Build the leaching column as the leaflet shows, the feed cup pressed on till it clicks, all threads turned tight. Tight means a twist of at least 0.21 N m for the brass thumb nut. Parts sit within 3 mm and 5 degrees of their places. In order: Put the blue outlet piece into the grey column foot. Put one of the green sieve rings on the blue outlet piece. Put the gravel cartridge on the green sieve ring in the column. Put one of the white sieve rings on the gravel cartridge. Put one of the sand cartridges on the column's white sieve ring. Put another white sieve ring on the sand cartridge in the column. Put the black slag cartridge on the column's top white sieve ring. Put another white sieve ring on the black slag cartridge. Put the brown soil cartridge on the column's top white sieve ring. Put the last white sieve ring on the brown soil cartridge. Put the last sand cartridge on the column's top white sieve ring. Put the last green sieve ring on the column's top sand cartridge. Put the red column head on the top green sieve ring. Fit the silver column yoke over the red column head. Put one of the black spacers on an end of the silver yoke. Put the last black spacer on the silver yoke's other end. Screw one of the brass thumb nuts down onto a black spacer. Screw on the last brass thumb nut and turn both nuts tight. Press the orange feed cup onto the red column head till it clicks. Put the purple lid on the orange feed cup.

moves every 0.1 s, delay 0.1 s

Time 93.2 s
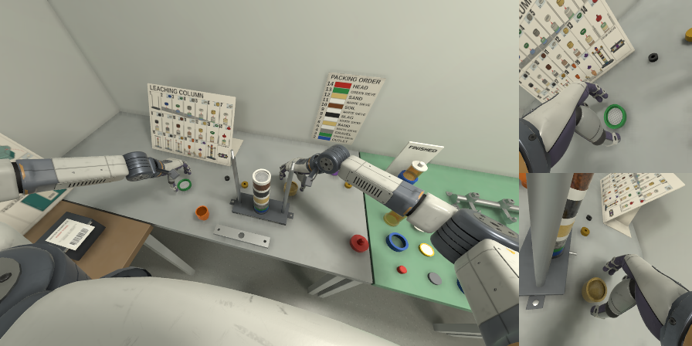C552 R532650357500600500425500567077t515501624i524593626m506593625r490540566l479539559e604592280 L420653363500600499474500403077t515499624i524407625m506407625r490460565l479461560e370559286 E515551

hold
R500500500
R500502500t500506500i500496500m500495500
R500511500
R500521499t500506500i500496500m500495500
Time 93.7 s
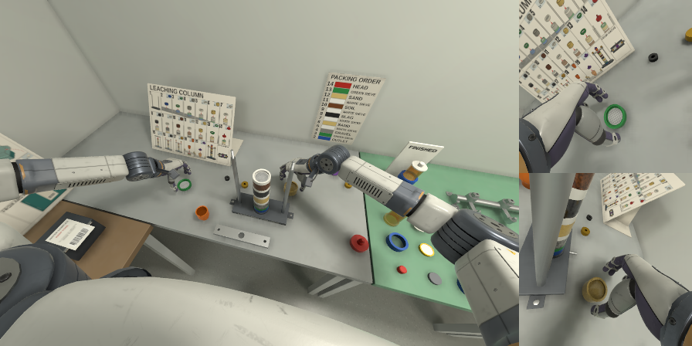C552 R532651357500600500425500567069t515505624i524590625m506589625r490540566l479539559e603592280 L420653363500600500474500403077t515499624i524407625m506407625r490460565l479461560e370559286 E515551

R501523499t500505500i500495500m500495500e496507498
R501516500t500505500m500495500e498504499
R501508500t500505500i500495500m501495500e499501500
Rt500505500i500495500m501495500
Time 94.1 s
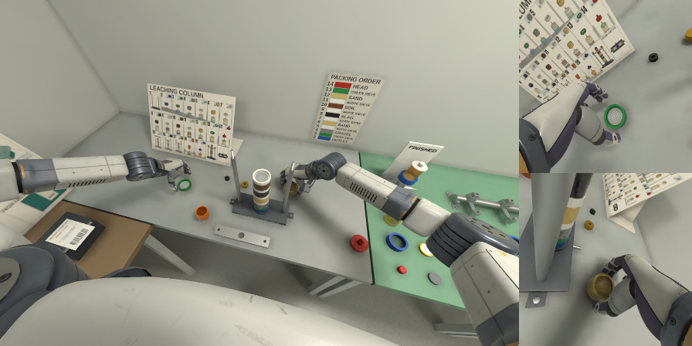C552 R533658357500600500425500567057t515511624i524584625m506583625r490540566l479539559e602595280 L420653363500600499474500403077t515499624i524407625m506407625r490460565l479461560e370559286 E515551

R500501500t500504500i500495500m500495500
Rt500504500i500495500m500495500
Rt500499500i500495500m499500500
Rt500501500i500499500m500499500
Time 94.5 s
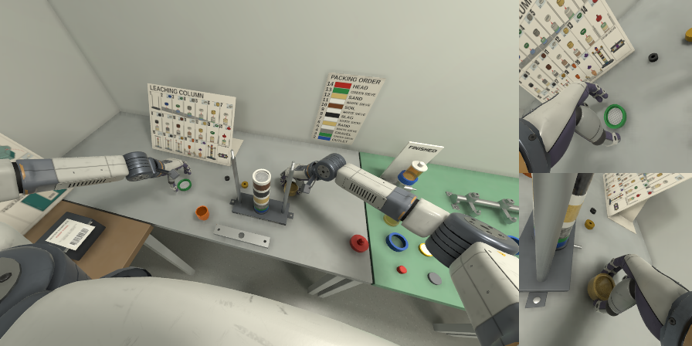C552 R533658357500600500425500567052t515512624i524579626m506580625r490540566l479539559e602595280 L420653363500600500474500403077t515499624i524407625m506407625r490460565l479461560e370559286 E515551

R500500500t501514499i499494500m500494499r500500499l500500499
Rt502529495i499488498m500487497r500500497l500500497
Rt503537490i498483496m500483495
R500498500i498482496r500500497
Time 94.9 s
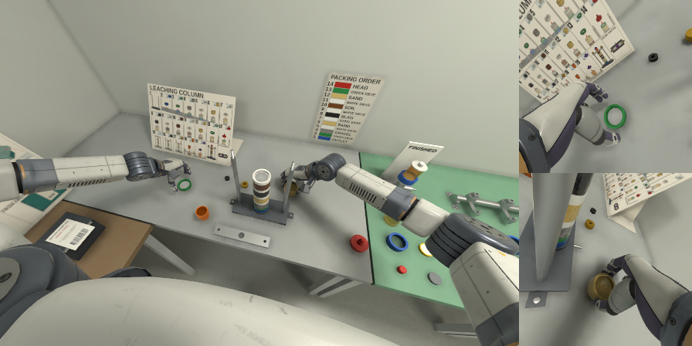C552 R533658357500600500425500567048t515515624i524579625m506579625r490540564l479539557e602595280 L420653363500600499474500403077t515499624i524407625m506407625r490460565l479461560e370559286 E515551

R500489500t503536489i498480496m499481494r500500497l501501498
R501475499500501501500t503535490l501501498
R503459495500502501500r500500497l501501498
R506447491500503500500m500481495r500500497l500500498
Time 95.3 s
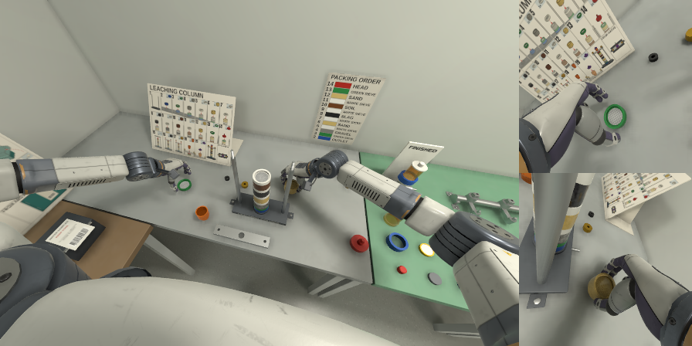C552 R533647356500600500427500568048t515516624i524578625m505578625r490540560l479541554e605592279 L420653363500600499474500403077t515499624i524407625m506407625r490460565l479461560e370559286 E515551

R503439489500504500500
R498439490500504500500t504536490r500501497l500500498e514473503
R487440494500506500500
R476444498499507500500
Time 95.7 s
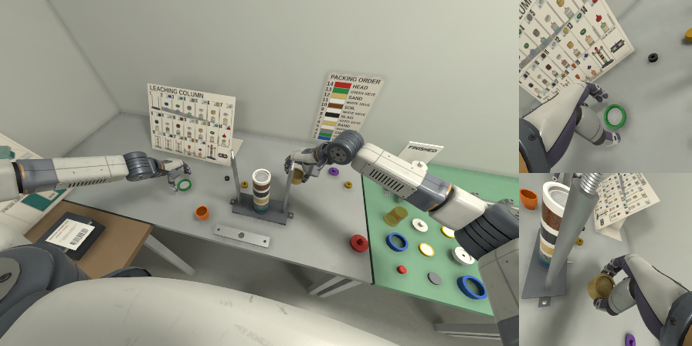C552 R532627353500600500430499572048t515515624i524578625m506578625r490541557l479540552e610582280 L420653363500600500474500403077t515499624i524407625m506407625r490460565l479461560e370559286 E515551

R466446500499507500500r499501499l500501499
R461450499500506500500
R458456493500505500500
R457462485500504500500r500502499
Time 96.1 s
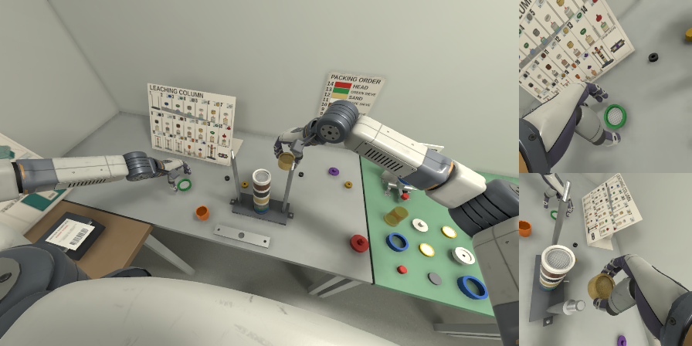C552 R518607352500600500437500578048t515515624i524578625m506578625r490541556l478541551e603574289 L420653363500600499474500403077t515499624i524407625m506407625r490460565l479461560e370559286 E515551

R459474474e479486517
R464486466500502500500e484490512
R474496468e491498506
R483500475
